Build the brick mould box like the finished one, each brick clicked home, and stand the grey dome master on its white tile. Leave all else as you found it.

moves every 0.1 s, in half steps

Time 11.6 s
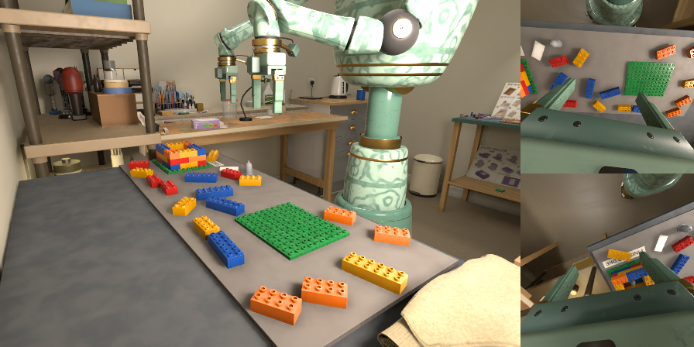C517 R466521557500600501541501409110e516434599 L501517445500600500541501409110e572474433

hold
Le498498490
L500498500e496496473
R501498498 Le495496468
L501500498
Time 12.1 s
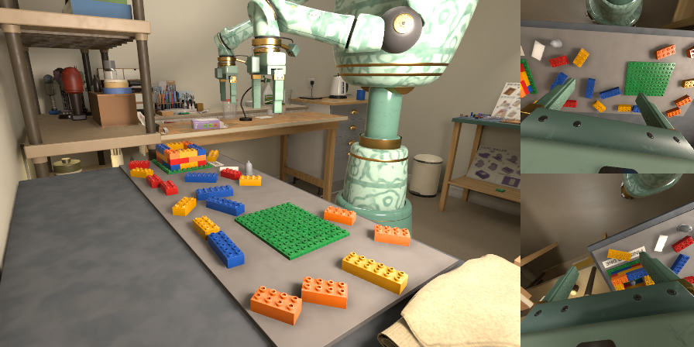C517 R466521557500600501541501409110e516434599 L501517444500600500540500409110e571473428

hold
hold
B500500502
B499501514
B497501532
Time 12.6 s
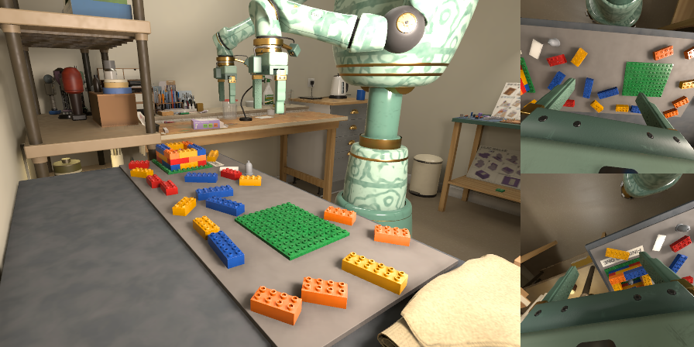C517 R465521554500600501544501410110e514434598 L503517442500600500543500410110e573473427

B496502545
B496502548
B496502541
B497501526
hold
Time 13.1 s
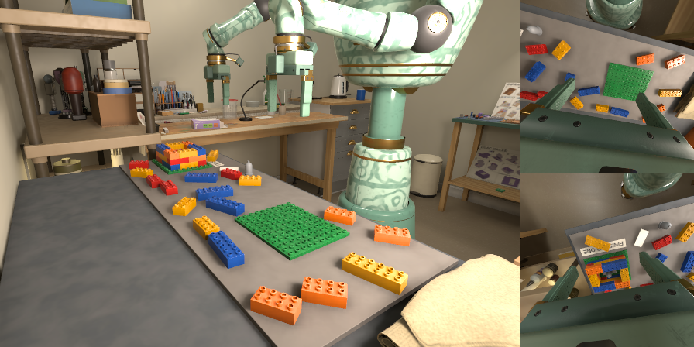C517 R460520535499600501556501417110e501434585 L513517429499600501555501417110e585473425

hold
hold
hold
hold
hold
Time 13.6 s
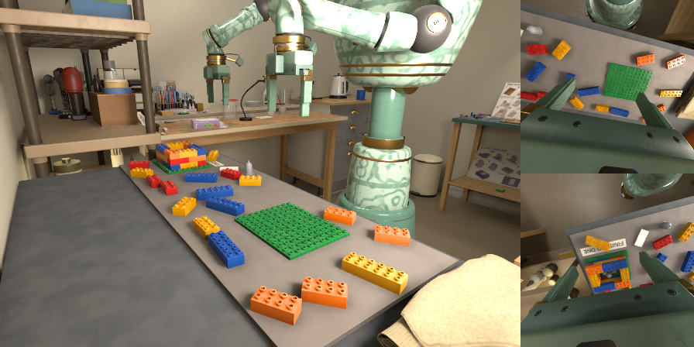C517 R460520535499600501556501417110e501434585 L513517430500600500555501417110e585473425

hold
hold
R500498500 L500498500
Re499506504 Le496514505
Re498510509 Le495526509
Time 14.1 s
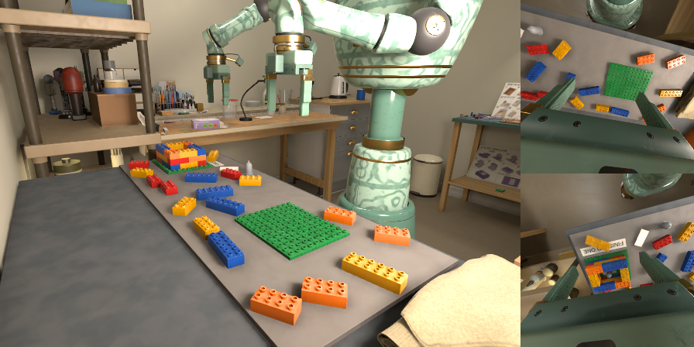C517 R460521535500600501556501417110e501435585 L513517430499600501555501417110e584474425

Re500514510 Le494532511
Re500514510 Le493530512
Re499514507 Le492528514
Re498512506 L502500501e493524512
R501500498 Le495516509
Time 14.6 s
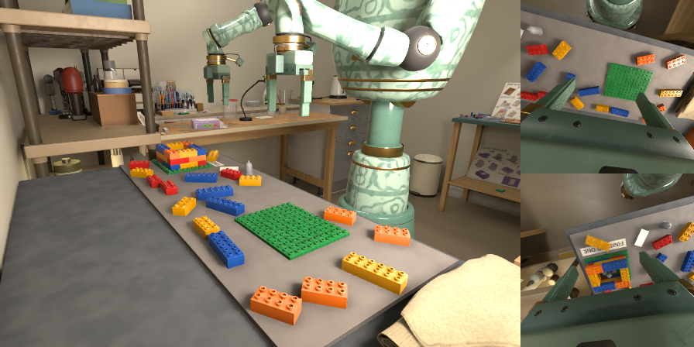C517 R460520535499600501556501417110e501439588 L513517430499600500555501417110e583482429

L500500500
hold
hold
hold
R508530483500508500479 L511514486500504500479
R517558463500520500460 L521530471500506500460
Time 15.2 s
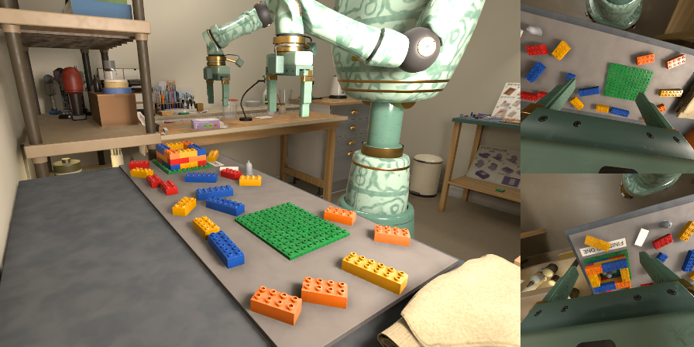C517 R460523534499600501554501416105e500441586 L514518429500600500554500416095e584483428

R528570433500532500464 L533538449500510500473
R536574411500542500474 L545538431500516500478
R539574403500546500500 L556540417500520500500
R539572406500544500500 L563542409500520500500
R532570428500534500500 L565542406500520500500
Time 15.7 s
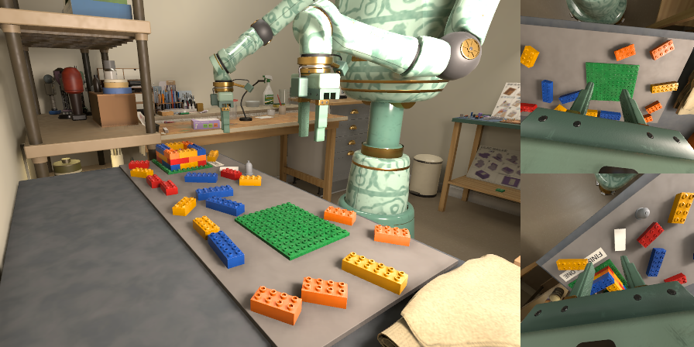C517 R469544511500600501518501402048e499460569 L526529409500600500541500409048e598487413

R520562452499524502500 L565544403500522500500
R512536476499512502500 L564544405500522500500
R505512494 L564542405500522500500
L565542406500522500500
L564542408498520499500
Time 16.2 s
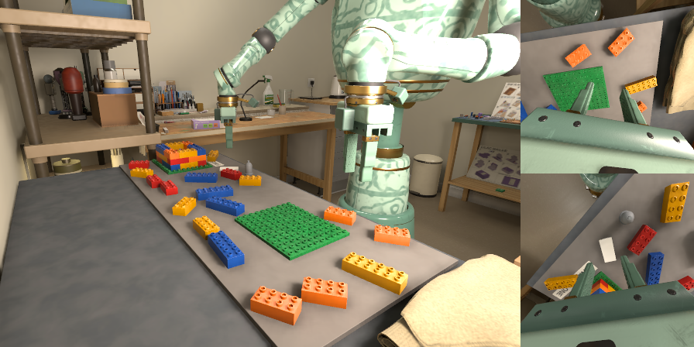C517 R471553504500600501507501400048e501466562 L544542382500600501521501402048e615484398

L558540415498520499500
L549538426500518500500
L537536445500512500500
L526530464499508502500
L513518484
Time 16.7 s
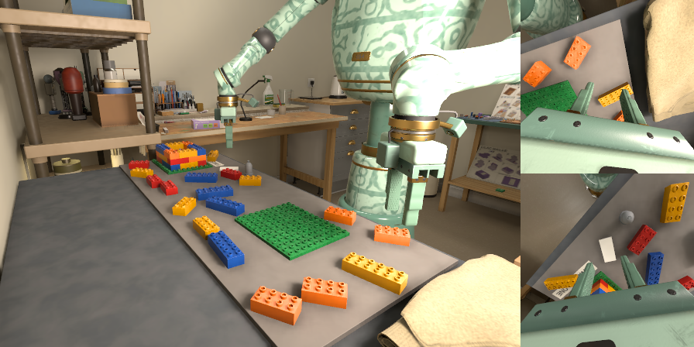C517 R471553504500600500507500400048e501466562 L555552364500600500507500400048e621481392

hold
hold
hold
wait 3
R500498500 L500498500
Re497502503 Le500506500
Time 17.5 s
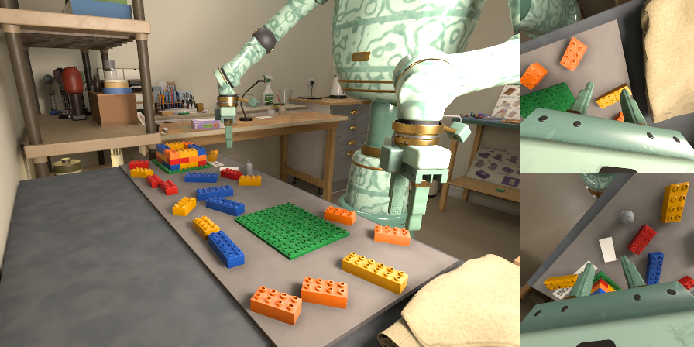C517 R471552504500600500507500400048e501466562 L556553364500600500507500400048e621481392

L500498500
Re495506506 Le503512497
Re495508509 Le504514495
Re495510509 Le505516494
Re495510509 Le505516494
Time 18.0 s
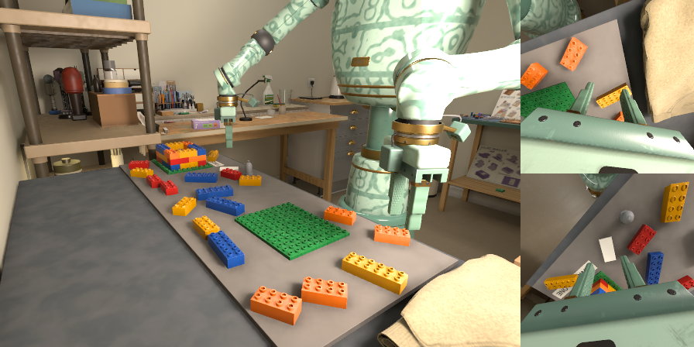C517 R471552504500600500507500400048e500468563 L556553364499600500507500400048e622484391

Re495512509 Le504518495
R500498500e494514511 L500498500e505520494
Re492514509 Le505522491
Re491516511 Le505526491
Re491516511 Le505526491
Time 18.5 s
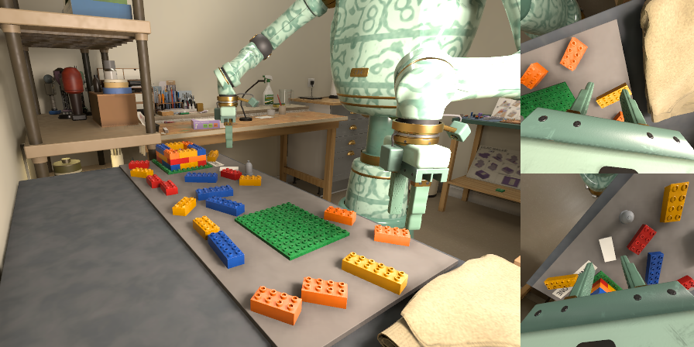C517 R471552504500600500507500400048e498472566 L556553364499600500507500400048e624490389

R500498500e491518511 Le503528490
Re491520511 L500498500e503528490
Re491520511 Le503530487
Re490520510 Le503530487
Re490520510 L500498500e501530486
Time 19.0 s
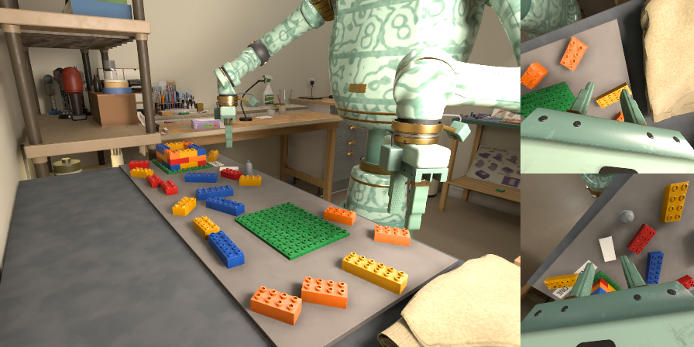C517 R471552504499600500507500400048e496477569 L556553364499600500507500400048e625498386

Re490520510 Le503528484
Re490522510 Le501528483
Re491522508 Le501528483
Re489520507 Le499526482
Re489520507 Le499524479
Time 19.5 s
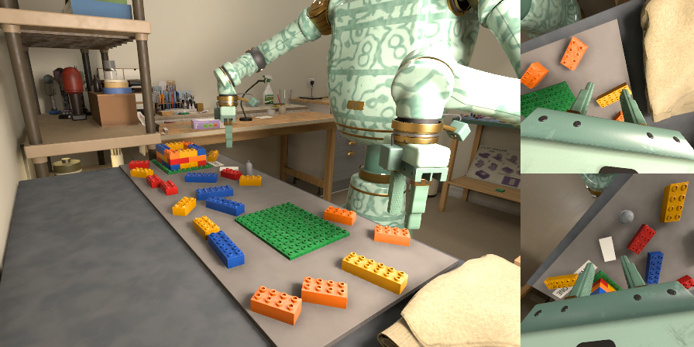C517 R471552504499600500508500400048e493483572 L556553364499600500507500400048e626506382

Re489522507 Le500522477
R500498500e489522507 Le500522477
Re489522507 Le499520476
R500500500e491522505 Le499518476
Re489520504 L499500502e499516476
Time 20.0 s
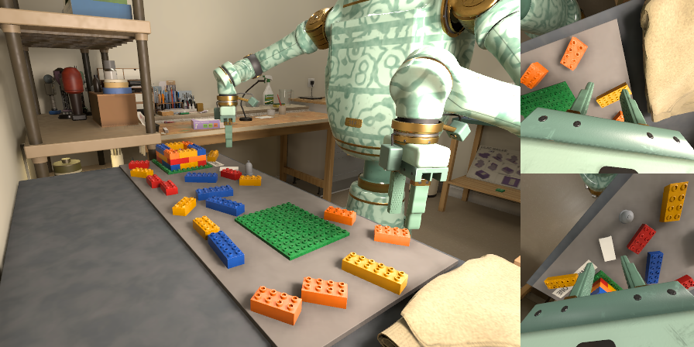C517 R471552504499600500507500400048e490489573 L556553364499600500507500400048e627512375

Re489520504 Le498514473
Re489522504 Le498514473
Re489522504 Le498512473
Re489522504 Le498510473
Re490522502 Le498510473
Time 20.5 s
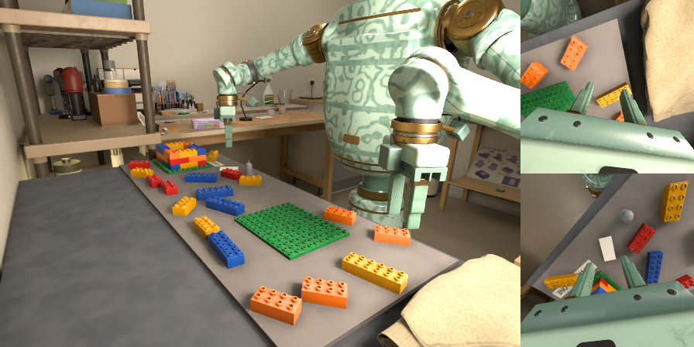C517 R471552504499600500507500400048e487495575 L556553364500600500507500400048e626516368

R500500500500500497500e490522502 Le497510475
Re490522502 Le497508475
R500500500500500500500e489522501 Le497508475
Re489522501 Le496508476
Re489522501 Le496508476
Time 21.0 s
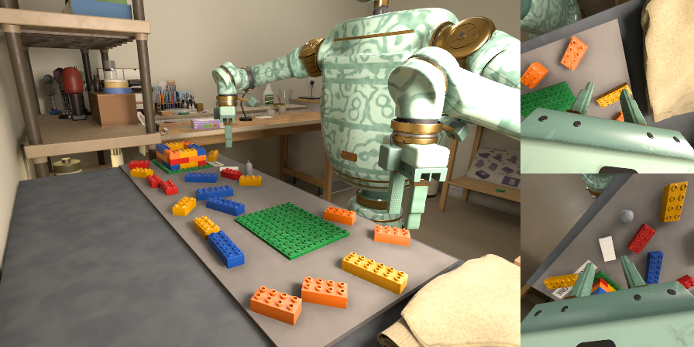C517 R471552504500600500507500400048e484501575 L556553364500600500507500400048e626518361

Re488524498 Le495508478
Re490522500 Le495508481
Re491518498 Le495506483
Re491516498 L500500503e496506486
Re493514499 Le496506489
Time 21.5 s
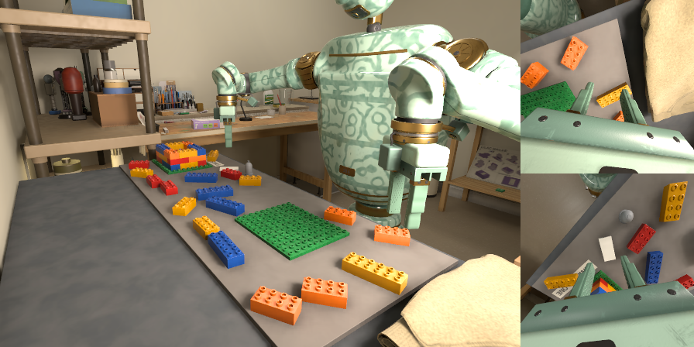C517 R471552504500600500507500400048e482506575 L556553364500600500507500400048e625520356

Re494512498 Le498506490
Re494512498 Le496504492
Re496512499 L500502500e498504493
Re496510499 Le498504493
R500502500
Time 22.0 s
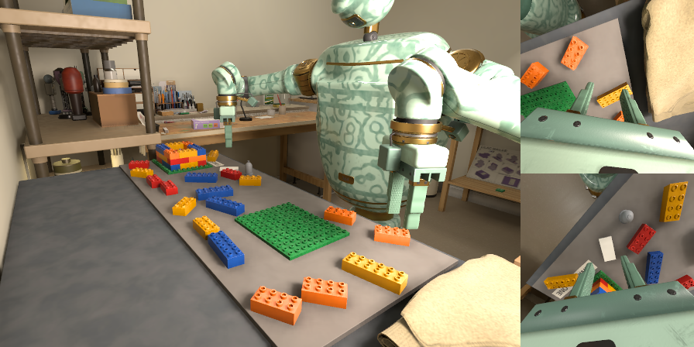C517 R471552504500600500507500400048e480509575 L556553364500600500507500400048e624521353

hold
Re498504499 Le498504499
hold
hold
hold
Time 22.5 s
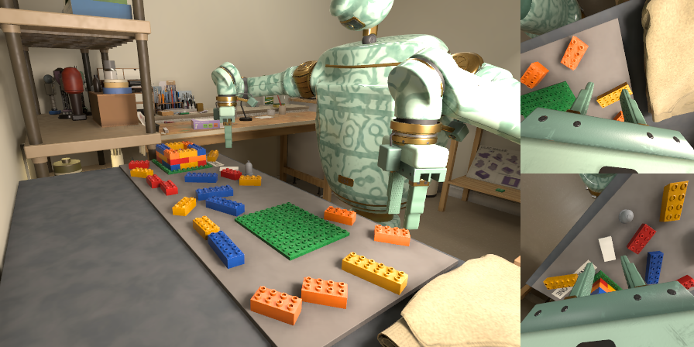C517 R471553504500600500507500400048e480510575 L556553364500600500507500400048e624521353

R502502501
R502520501
R500540500
R500548500
R502544501
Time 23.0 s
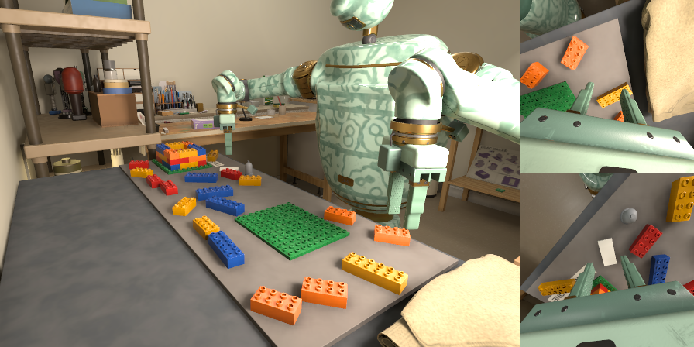C517 R471560504500600500507500400048e481512575 L556553364500600500507500400048e624522353

R502526501
hold
hold
hold
R500528500
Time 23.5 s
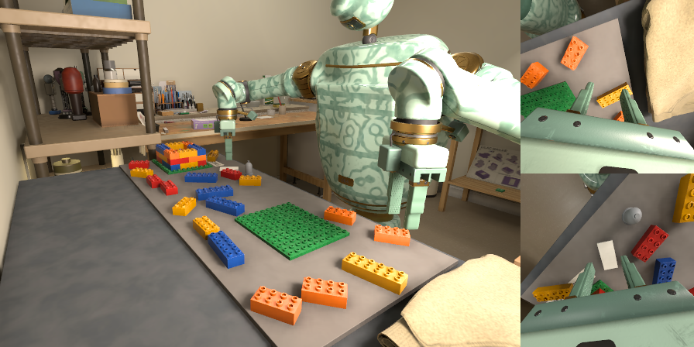C517 R471564504500600500507500400048e481513576 L556553364500600500507500400048e624522353

R500554497
R500546497
R500526500
R502512501
R502504501500500500460
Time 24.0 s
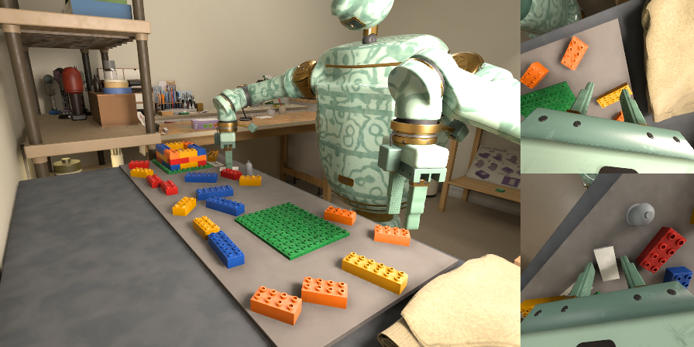C517 R471573504500600500507500400045e482517575 L556553364500600500507500400048e624522353

R500500500500500500460
R500500500500500500469
hold
R500494500
R500464500
R501432498
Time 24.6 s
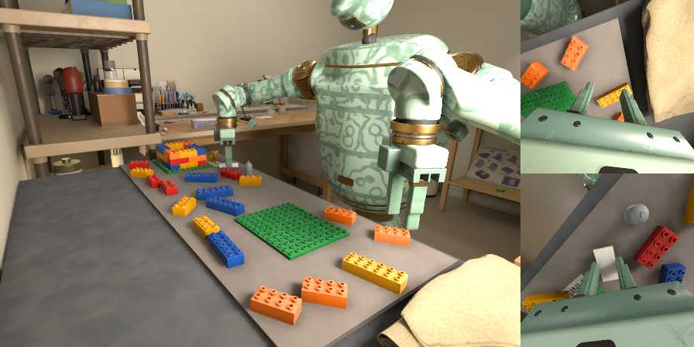C517 R471568504500600500507500400030e481516575 L556553364500600500507500400048e624522353

R507424485500490500500
R516430467500480500500
R525444440501466498500
R535458418501454498500
R542470400500442500500
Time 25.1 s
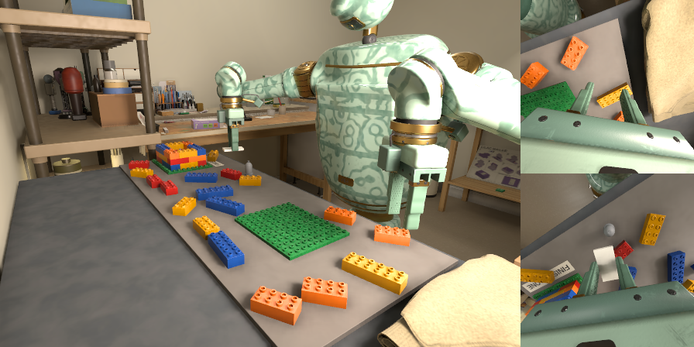C517 R477552489500600501537501407030e472514561 L556553364500600500507500400048e624522353

R548480389498436499500e457518368
R549492385498434499500e469518363
R550500384497434500500e484510364
R550506384497434500500e497508369
R550510384497434500500e512512374
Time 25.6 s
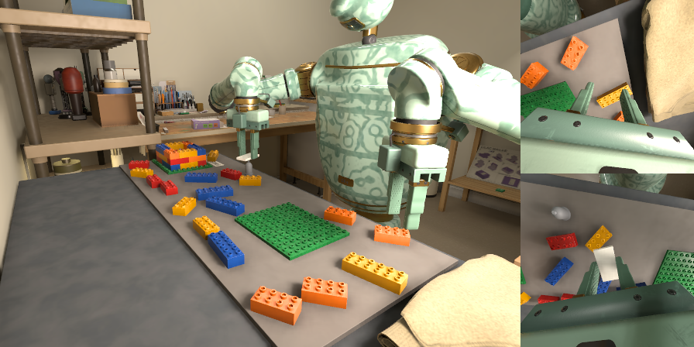C517 R490551456500600501585501448030e465517523 L556553364500600500507500400048e624522353

R549516385496434499500
R549522385496434499500e537526384
R549526385497434500500
R549528385497434500500e558526393
R550530384496434499500e571532398
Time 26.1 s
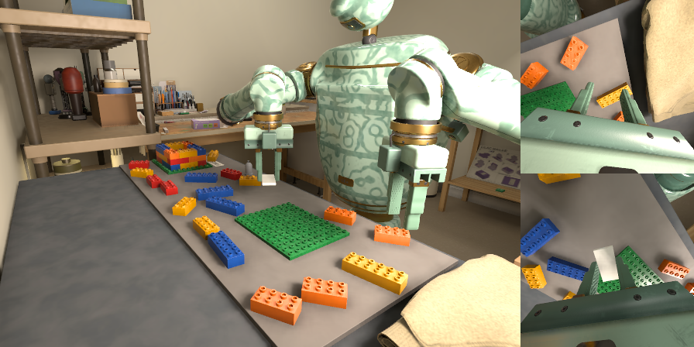C517 R503558424500600502600500510030e476522490 L556553364500600500507500400048e624522353

R547532387496434499500e581528406
R543532396496440499500e581522419
R537530409496448499500e574512434
R525530433494462501500e559508455
R517526457496476502500e544512474
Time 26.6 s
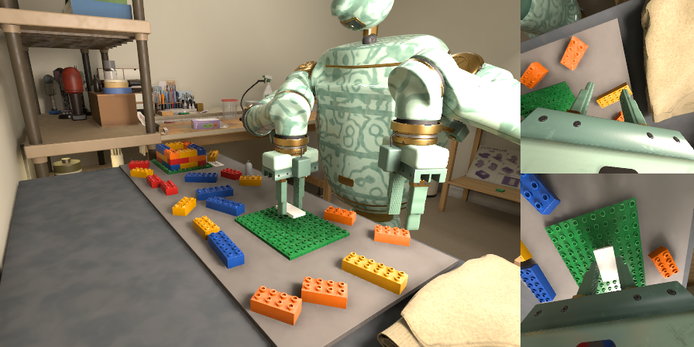C517 R513566399500600501584499555030e497526468 L556553364500600500507500400048e624522353

R506516479497488500500
R499508494
hold
hold
hold
hold
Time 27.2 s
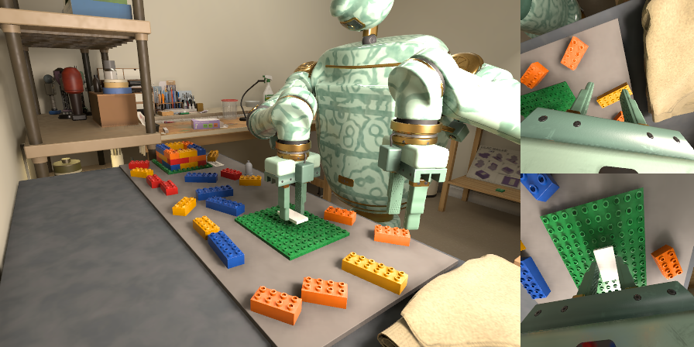C517 R514567398500600500582500558030e500527467 L556553364500600500507500400048e624522353

R494506501502500501500
R491512498
R494512498
R498510499499500502500
R500510500
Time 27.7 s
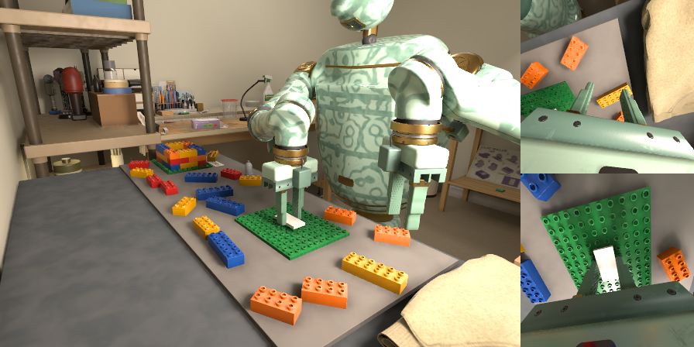C517 R512570397499600501582500558030e500528467 L556553364500600500507500400048e624522353

R502508501
hold
hold
hold
R500500500500500500510
R500498500500500500507
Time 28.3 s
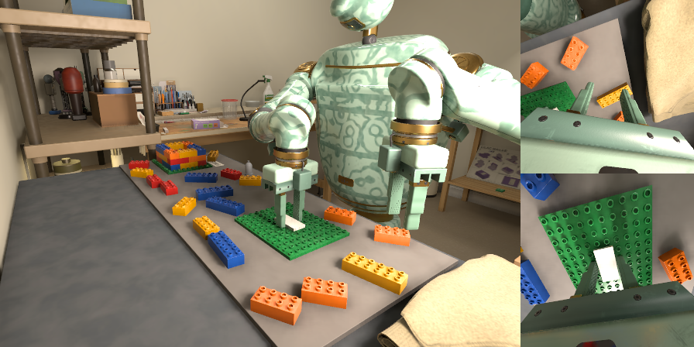C517 R512571397499600501582500558040e501529467 L556553364500600500507500400048e624522353

hold
R502498501
hold
R502492501
R500486500498500499500
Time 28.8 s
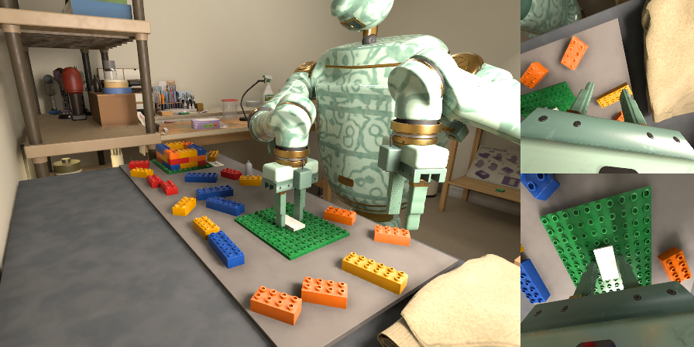C517 R512570397499600500582500558037e500528467 L556553364500600500507500400048e624522353

R501488498
R500494500
hold
hold
R502498501500500500462
hold
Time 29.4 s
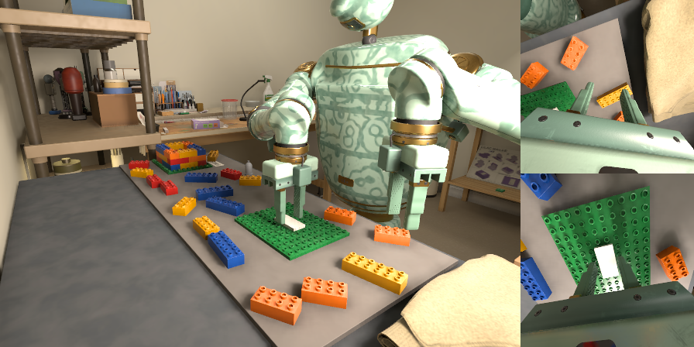C517 R512569397500600500582500558036e500528467 L556553364500600500507500400048e624522353

hold
hold
R500500500
R500504500
R502508501
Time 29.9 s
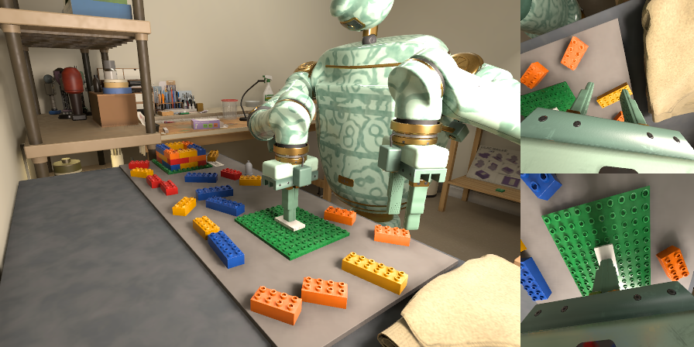C517 R512569397500600500582500558000e500528467 L556553364500600500507500400048e624522353

R500514500
R499516502
R497522500
R497526500
R497526500
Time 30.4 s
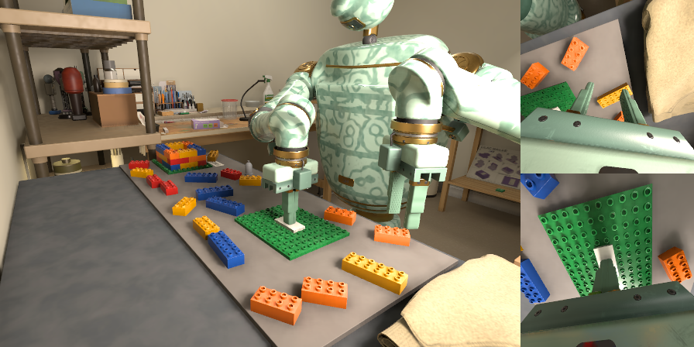C517 R512570397500600499582500558000e501529467 L556553364500600500507500400048e624522353

R497526500
hold
R497524500
R497514500
R499504502
hold
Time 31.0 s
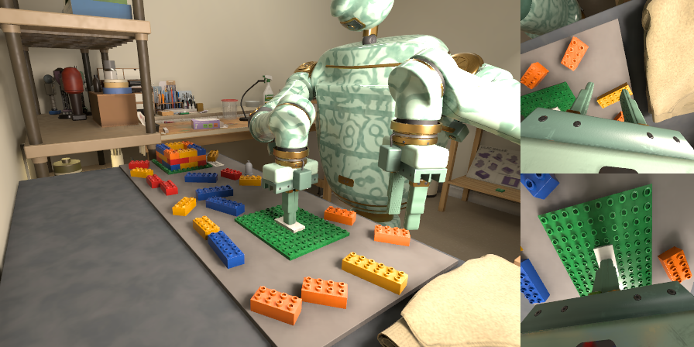C517 R512570397500600500582500558000e500529467 L556553364500600500507500400048e624522353

R499502502
hold
hold
R500492500 L488500511
R499480504500500500516 L473502524500498500500e469494493
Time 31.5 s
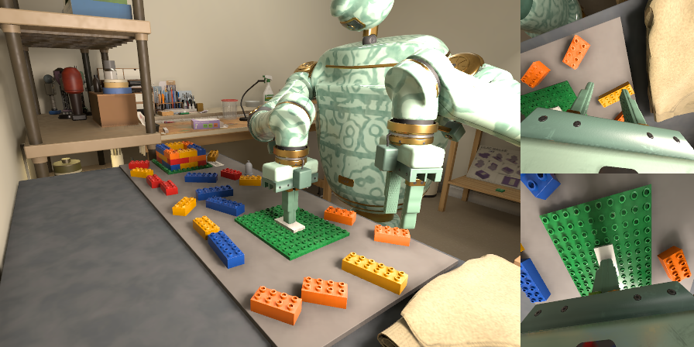C517 R512570397500600500582500558000e500528467 L555553365500600500507500400048e623522353

R495472519500498500500 L455504541500494500500e449490490
R487472538500496500532 L439504556500492500500e425496491
R478476562501496498500 L425504568500492500500e403506496
R472476586501494498516 L416504573500492500500e391510505
R466476606501492498500 L412504578502492501500e388502512
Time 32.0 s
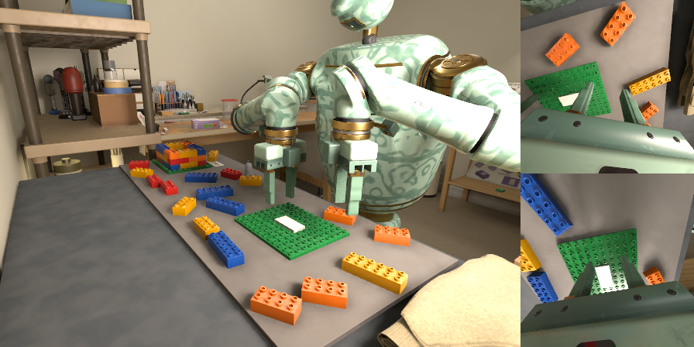C517 R507562413500600499579501561048e488527477 L535555382501600500514500401048e600522352

R461474620501490498500 L413502579502492501500e390492519
R460476624503490500500 L413504579502490501500
R460478624503490500500e441484609 L413506579500490503500
R461478622503490500500e453488613 L412506578500492503500
R462478624503492500500e459482618 L412506578502492501500
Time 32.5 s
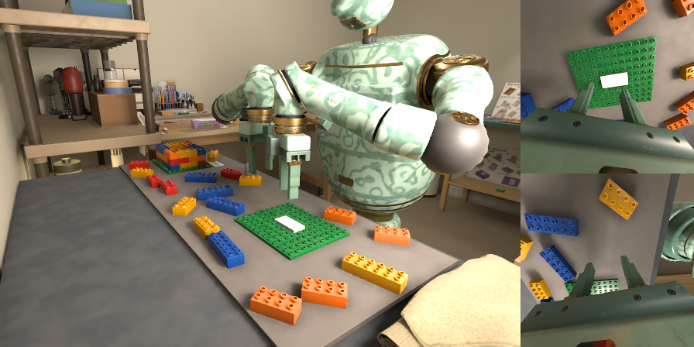C517 R496556447499600499573501568048e470524506 L511556404501600500523500403048e570520361

R460480624501492498500e467470627 L415508578502490501500
R460480624501490498500 L415510578500490503500
R461480622503490500500 L413510579500492503500e422508581
R462482621503490500500 L412512578502492501500e427510591
R465482611501492498500 L413512576502490501500e434508598
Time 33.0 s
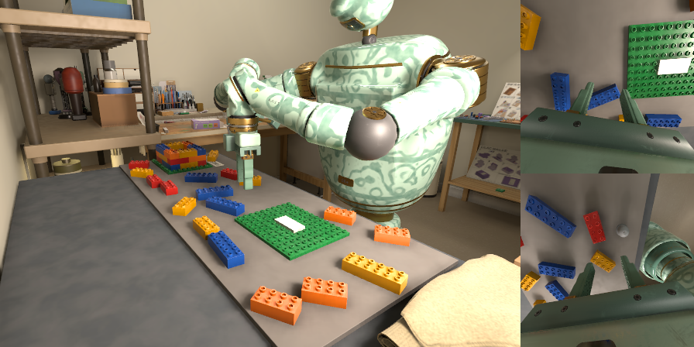C517 R486550480500600499567501575048e466518543 L486559426501600499531499405048e546521383

R469484596501492498500 L416514576500490503500
R478484572 L424516570500492503500
R485486547502496501500 L431516560503494503500
R491492524 L449520544503496503500
L469522529
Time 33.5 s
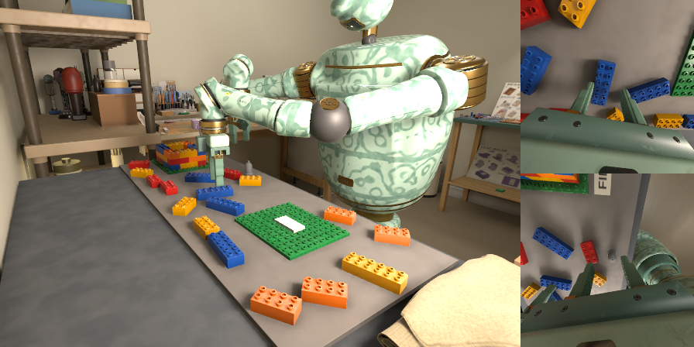C517 R481547495500600500564500577048e473513563 L469564442501600500537499407048e534519410

L484514513500498503500
hold
L500500500502500501500
hold
R502500501 L502502501500500500488
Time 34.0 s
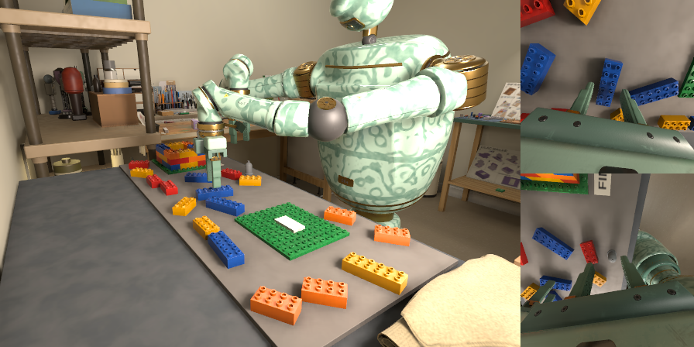C517 R481547494500600500564500577048e473513563 L467565443500600500538500407047e533519414

R505504509 L503508500
R508506519 L501516498502500501493
R507508526 L501518498
R507510529 L503514500
R508512525 L502508501
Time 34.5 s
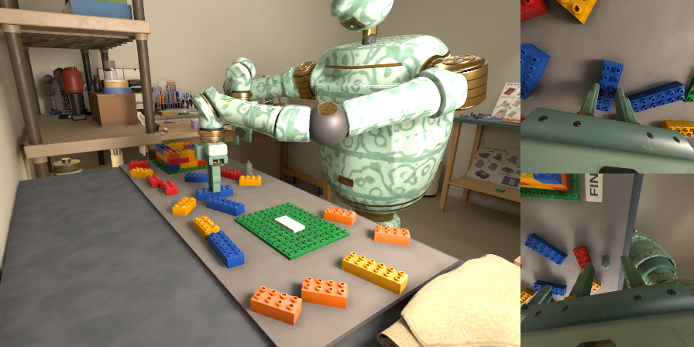C517 R483550500500600500564500577048e476513569 L467569443500600500538501407029e534521413

R503512515 L500502500500500500471
R497514500 L500502500
R490516484
R481518467
R476520453 L500496500
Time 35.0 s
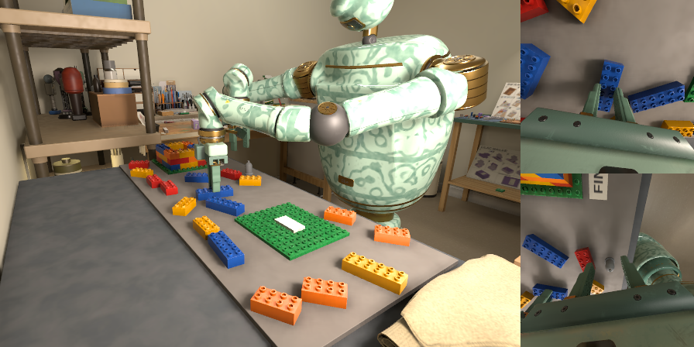C517 R480555496500600500564500577048e476516567 L467569443500600500538501407025e534521413

R474522443 L500464500
R472522442 L504432498500502500500
R479524453e490534451 L518432491500512500500
R486528463 L535448479500524500500
R493530479 L556466465500542500500
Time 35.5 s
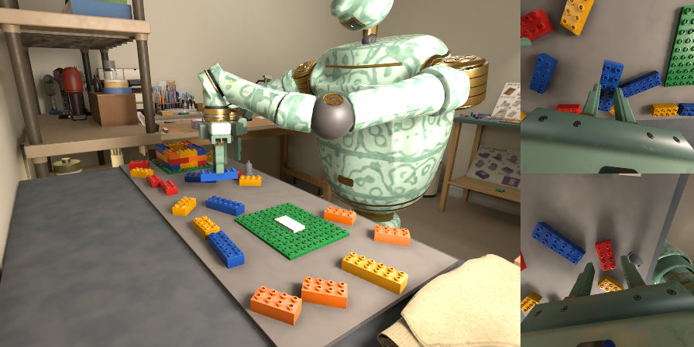C517 R474561484500600500564500577048e472525553 L471556441499600500529501404025e534516407

R499530494 L579482453500558497500
R502518501 L596496441500572497500
L608506435500580497500e566518392
L613516432500582497500e577512395
L613522432500582497500e585514407
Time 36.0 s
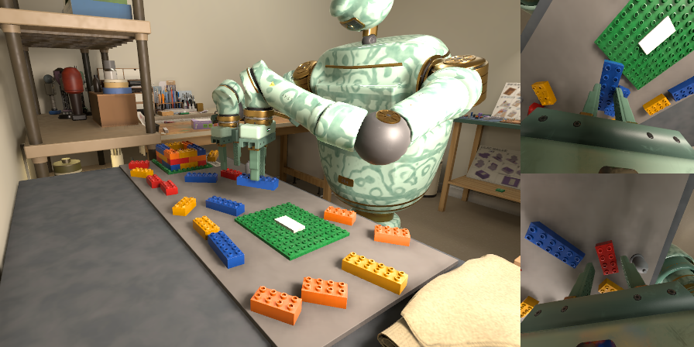C517 R474565484500600500564500577048e473528553 L497555425498600501463500407025e550521379

L603526439498576496500e586520425
L588528448498566496500
R500500500 L567530461500550497500
L546528475500534497500e548516475
L524518489498518499500e525502484
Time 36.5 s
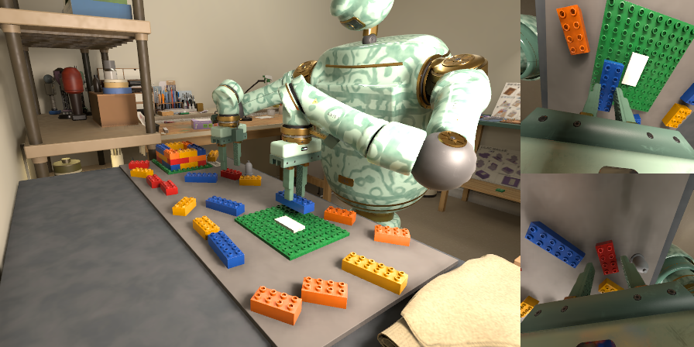C517 R474565483500600500564500577048e473528553 L518563411500600500419500442025e569528365

L508504496
hold
hold
R502506501500500500488 L503506500
R503514503500498500482 L504512498
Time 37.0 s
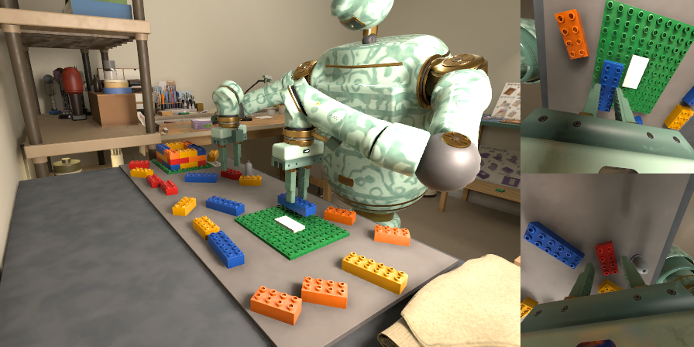C517 R474566484500600500563500577034e473528553 L519564411500600500418500442025e570528364

R502516501 L504514498
R502514501 L501512498
R502508501 L500510500
L500506503
R500502500 L502504501
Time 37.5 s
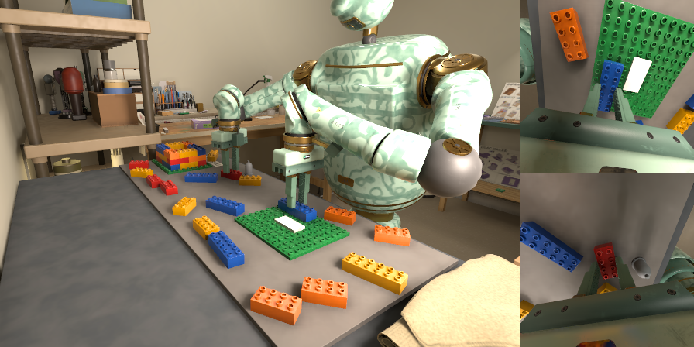C517 R474569484499600500563500578030e474530554 L519567411500600500418500442025e572531365

hold
L500502500
L500502500
R500502500500502500470 L500504500
L500512500500500500500
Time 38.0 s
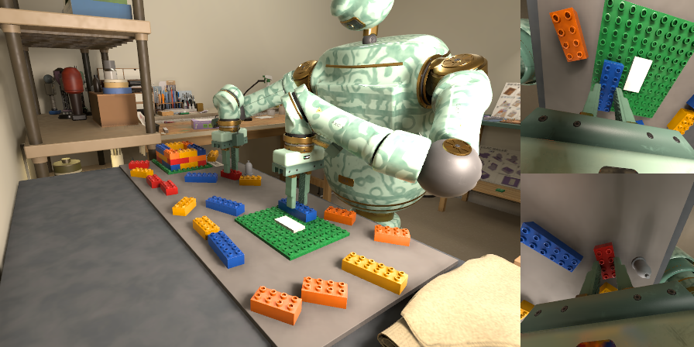C517 R474569484499600500563500577024e474530554 L519567411500600500418500443025e572531365

L498524499
L498528499
L498532499
L497536497
L497532497
